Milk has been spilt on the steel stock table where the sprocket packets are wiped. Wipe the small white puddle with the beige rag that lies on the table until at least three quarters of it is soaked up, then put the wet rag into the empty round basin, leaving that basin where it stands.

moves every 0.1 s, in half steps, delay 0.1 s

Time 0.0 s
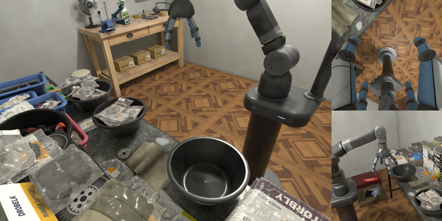C535 R512557453497600502566500575150t500414647i586500647m500586647r414500647e589525493

hold
R495504486499496502500t500506500i494500500m500494500r506500500
R489512466497492503500t500512500i489500500m500489500r511500500
R482524437496484505500t500511500i489500500m500489500r511500500
R475536416495478509500t500509499i490500499m500490499r510500499
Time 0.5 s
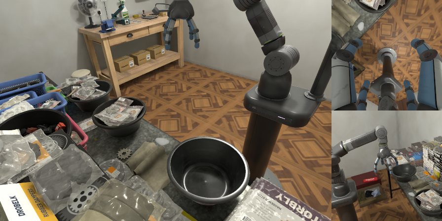C535 R509560446495600501561503579133t500426647i574500647m500574647r426500647e587526492

R471546401495472511500t500506500i489500500m500489500r511500500
R471554394494470513500t500505500i489500500m500489500r511500500
R472560393494470513500t500505500i488500500m500488500r512500500
R474562393494472513500t500507500i489500500m500489500r511500500e464518473
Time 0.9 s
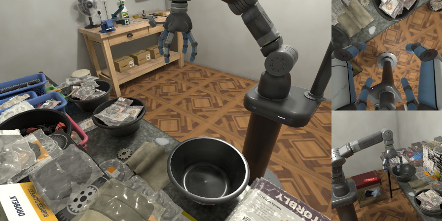C535 R505568429489599497547508588115t500432647i563500647m500563647r437500647e579529488

R473566397494472513500t500508500i489500500m500489500r511500500e462520471
R472570399494472513500t500508500i495500500m500495500r505500500
R473574401496472515500t500508500i495500500m500495500r505500500
R475576402496472515500t500509500i496500500m500496500r503500500
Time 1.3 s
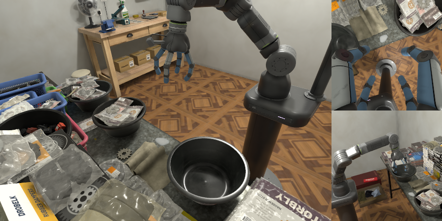C535 R500581410482598491530514594097t500441647i554500647m500554647r446500647e572534483

R474578406496472515500t500501500i494500500m500494500r506500500
R474582408498472516500t500513499i476500496m500476496r524500496
R473586411498472516500t500503500i499500500m500499500r501500500
R472588413498472516500t500513498i489500498m500489498r511500498e463536461
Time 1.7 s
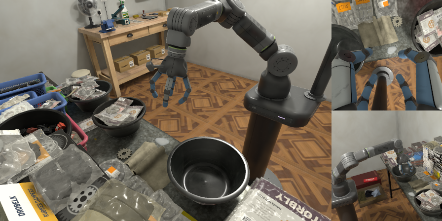C535 R495595393475596486512517598072t500452646i539500645m500539645r461500645e564541476

R471590424498472516500t500497500i512500501m500512501r489500501
R474588430499472518500
R475580447500476516500
R479566463500480515500
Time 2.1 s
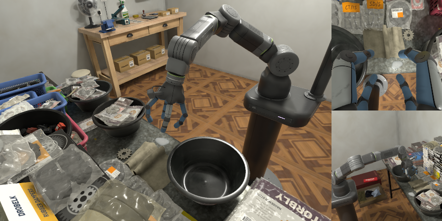C535 R490611380468593481493518598084t500450646i549500646m500549646r451500646e558548470

R484544481500486508500r498500500
R492522492
hold
R500500500
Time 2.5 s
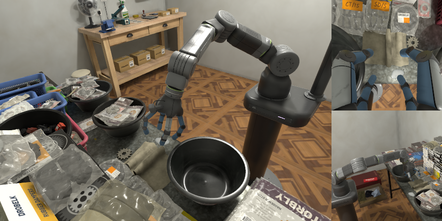C535 R488617377466592479486518597086t500449646i551500646m500551646r450500646e556551469

hold
Rt500501500i499500500m500499500r501500500
R494510498t500505500i495500500m500495500r505500500
R487526494
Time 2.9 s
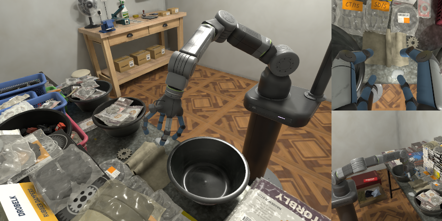C535 R487618377466592478486518597081t500451646i549500646m500549646r452500646e556551469

R478548488t500505500i495500500m500495500r505500500
R469566483t500505500i495500500m500495500r505500500
R464578482t500505500i495500500m500495500r505500500e478544467
R462584481t500505500i495500500m500495500r505500500
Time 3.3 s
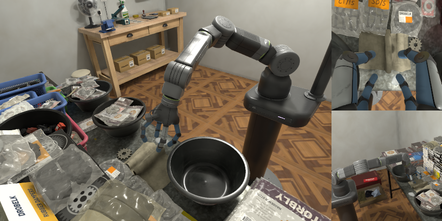C535 R483628374466592479487518597071t500457647i544500646m500544646r457500646e553558464

R466580480499500502500t500505500i495500500m500495500r505500500
R469574483t500505500i495500500m500495500r505500500
R477558485t500505500i495500500m500495500r505500500
R482542491t500505500i495500500m500495500r505500500
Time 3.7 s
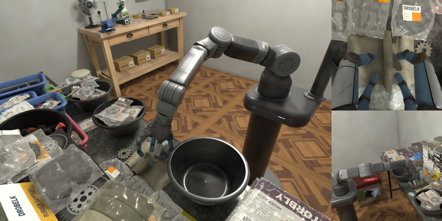C535 R477642371466592479487518597060t500463646i538500646m500538646r462500646e549567459

R490524493t500505500i495500500m500495500r505500500
Rt500505500i495500500m500495500r504500500
R498508501t500505500i495500500m500495500r502501501
Rt500505500i495500500m500495500r501501502
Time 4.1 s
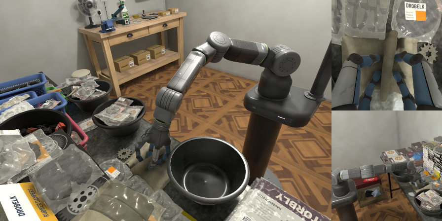C535 R476644370466591478486518597048t500469646i533500646m500533646r471499645e549569457

R499506502t500505500i495500500m500495500r501501502
Rt500505500i495500500m500495500r501501502
R499506502t500505500i495500500m500495500r502501501
Rt500505500i495500500m500495500r502501501
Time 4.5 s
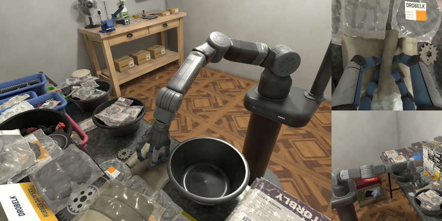C535 R476645370466591478486518597036t500475646i527500646m500527646r477499645e549569457

R499506502t500505500i495500500m500495500r502501501
Rt500505500i495500500m500495500r501501502
Rt500505500i495500500m500495500r501501502
R502504501t500505500i495500500m500495500r501501502
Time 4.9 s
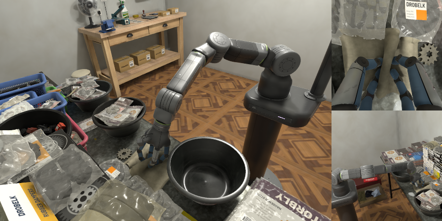C535 R476645370466591478486518597023t500482647i521500647m500521647r482499645e549569457

Rt500505500i495500500m500495500r502501501
Rt500505500i495500500m500495500r502500501
R499504502t500505500i495500500m500495500r502500501
Rt500505500i495500500m500495500r502500501
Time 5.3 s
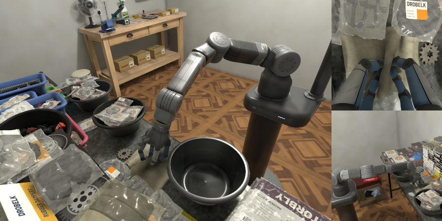C535 R476645370466591478486518597011t500488647i516500647m500515647r486499645e549569457

Rt500505500i495500500m500495500r503501501
Rt500505500i494500500m500495500r503501501
Rt500506500i494500500m499494500r503501501
Rt500507499i493499499m499494499r504501500
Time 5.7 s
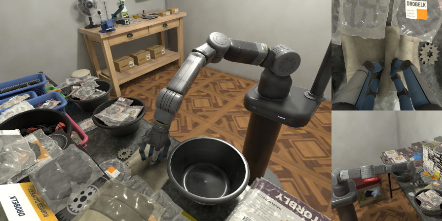C535 R476645370466591478486518597006t500491648i513501648m501512648r489499647e549569457

Rt500508498i491499498m499493499r505501500
R501492502500502500500t500504498i495498498m498492499r506501500
R504480509502502501500t500505497i494498497m498496498r502501499
R507462521502504499500t500517491i477498487m498480488r517501489
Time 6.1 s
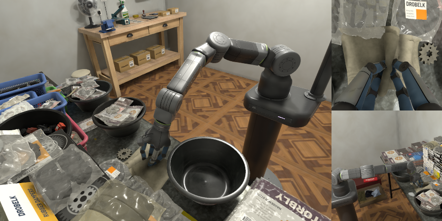C535 R476643371465591479487517598003t500491649i513502649m502511649r489499648e549569458

R511450536t500528482i462498473m498465473r533501475e512458530
R518450555502504499500t500536472i453498458m498456459r543501461
R523460573m498456460
R528478585502504499500r541501463
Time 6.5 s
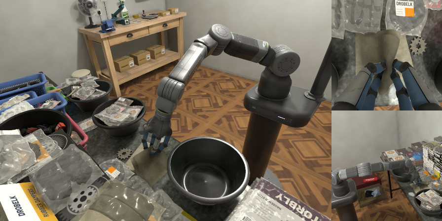C535 R479635382465592481489516598001t500493648i511503648m502510648r491499647e551561466

R529496589t500534473i454497459
R528518585502504499500
R524536579502504499500
R520546562502504499500e512492539
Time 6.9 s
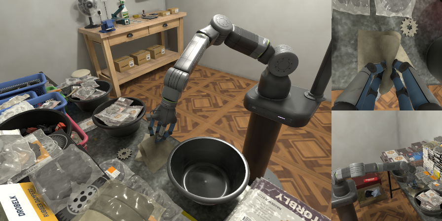C535 R484638395465592483492515598001t500493648i511503648m502510648r491499647e555556479

R515548544502504499500e506498522
R508540523e500502506
R503530513502502499500
R501518504
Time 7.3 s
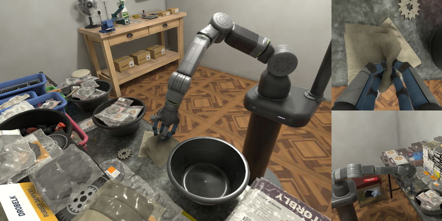C535 R485645401465592484493514599001t500493648i511503648m502510648r491499647e556556482

hold
hold
hold
hold
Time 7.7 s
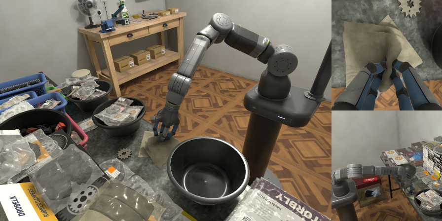C535 R485645402465593485494514599001t500493648i511503648m502510648r491499646e556556482

hold
R502506494
R504508487
R517508484
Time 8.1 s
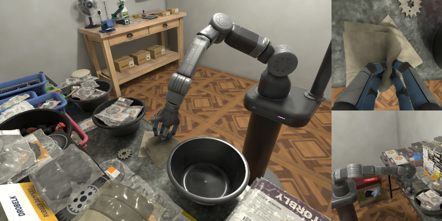C535 R486645401466593485494514599000t500493648i511503648m502510648r491499646e556556481

R529506485
R537506500
R532506519
R508506538
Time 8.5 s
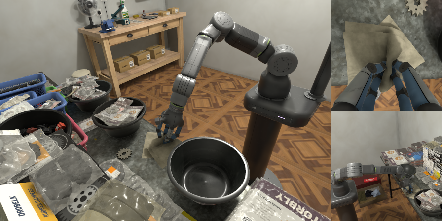C535 R491645400465592485494514599000t500493648i511503648m502510648r491499646e557553482

R479506546
R452506539
R437506524
R439506502
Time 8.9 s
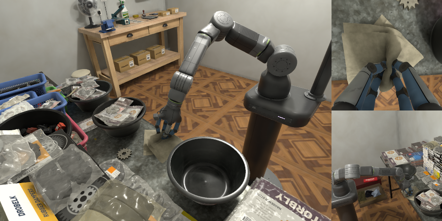C535 R483645407466593485494514599000t500493648i511503648m502510648r491499646e557556486

R451506480
R477506463e483514462
R503506451
R532506451
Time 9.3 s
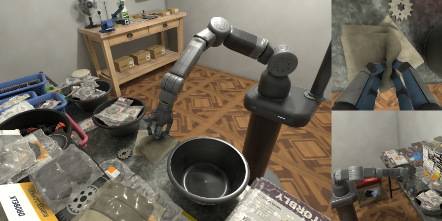C535 R479645402466593485494514599001t500493648i511503648m502510648r491499646e554559480

R551506458
R563506476
R563506497
R548506522
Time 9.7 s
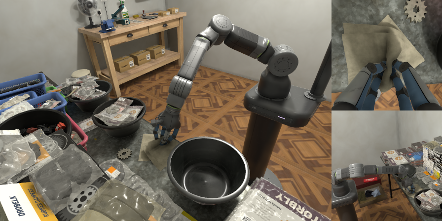C535 R489645397465593485494514599000t500493648i511503648m502510648r491499646e555555479

R527506539
R494506550e512492530
R469506552
R447506541
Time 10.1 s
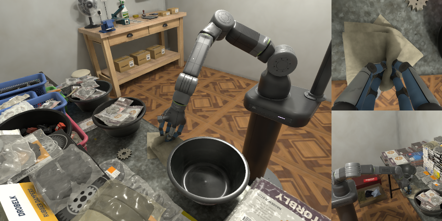C535 R489645405465593485494514599000t500493648i511503648m502510648r491499646e558553485

R439506527
R441506502
R453506481
R475506462
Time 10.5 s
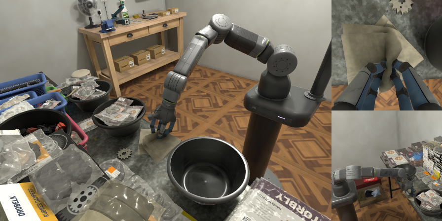C535 R480645405466593485494514599000t500493648i511503648m502510648r491499646e555558484

R501506451
R530506450
R553506459e505478481
R565506476
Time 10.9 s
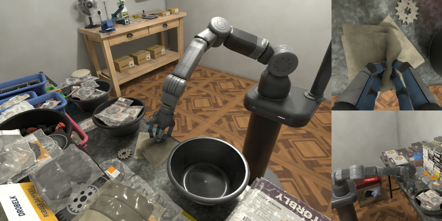C535 R483645398465593485494514599000t500493648i511503648m502510648r491499646e554558479

R563506497
R546506521
R525506538
R496506551
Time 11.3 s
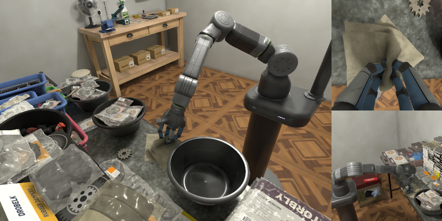C535 R492645400465592485494514599000t500493648i511503648m502510648r491499646e557553482

R471506552
R449506542
R437506524
R439506502
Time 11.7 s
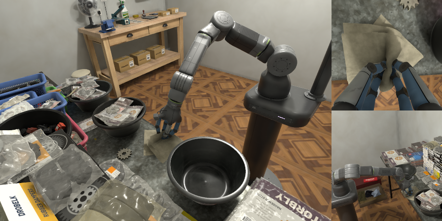C535 R485645407466593485494514599000t500493648i511503648m502510648r491499646e557556486

R451506480
R477506463
R499506452e488504461
R508506463
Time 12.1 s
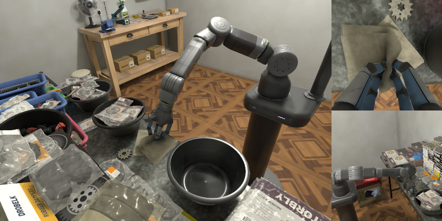C535 R480645401466593485494514599000t500493648i511503648m502510648r491499646e554559481

hold
hold
hold
hold
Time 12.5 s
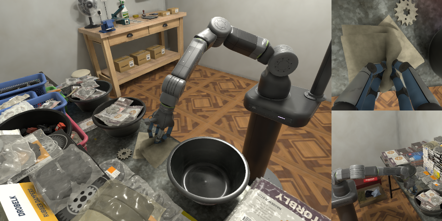C535 R480645399465593485494514599000t500493648i511503648m502510648r491499646e554559479

R503482497
R503458497
R504426495
R504406493498498499500
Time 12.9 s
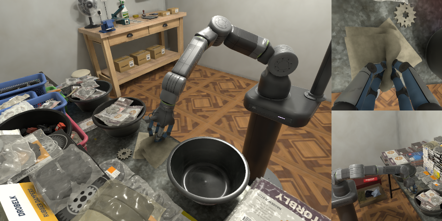C535 R481639399466593485494514599000t500493648i511503648m502510648r491499646e555556479

R510388488498494499500
R517380484499490498500e523458498
R525376476501490498500
R532378467501490498500
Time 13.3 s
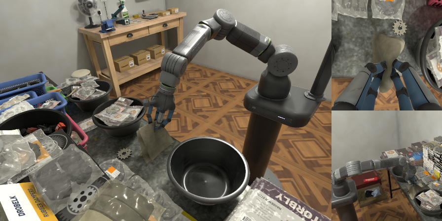C535 R483618396467593483489515598000t500493648i511503648m502510648r491499646e559549480

R541384457499490498500
R549392449498490499500
R559406437498490499500
R568420427500490500500e519466462
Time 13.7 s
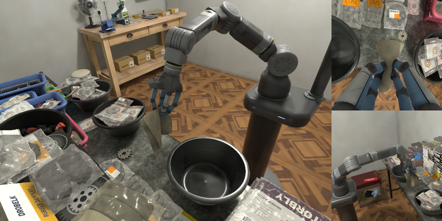C535 R493597386469593480482516597000t500493648i511503648m502510648r491499646e562543476

R577442417499490498500e517470455
R580464412499492498500
R583494409499490498500
R583520409498490499500
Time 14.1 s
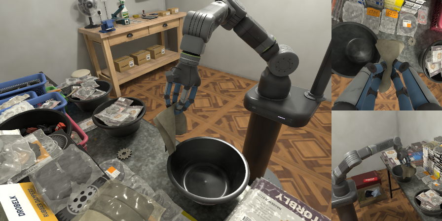C535 R506591372471593478478516596000t500493648i511503648m502510648r491499646e565538468

R577548416498490499500
R571572424498490499500
R557592435498490499500e487518463
R547604444498490499500e484522467
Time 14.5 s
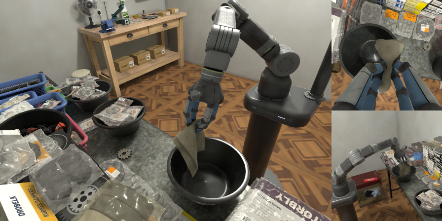C535 R519602358473593475472517594000t500493648i511503648m502510648r491499646e563540461

R535614456498490499500
R526620466498490499500
R517612478498492499500
R510598486498494499500
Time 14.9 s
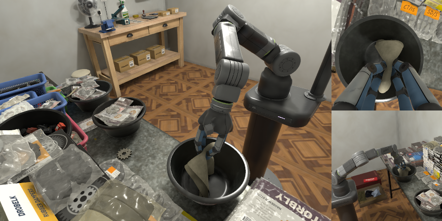C535 R525623351474593473466518593000t500493648i511503648m502510648r491499646e559547456

R504576493
R501558498
R501532498
R500516500
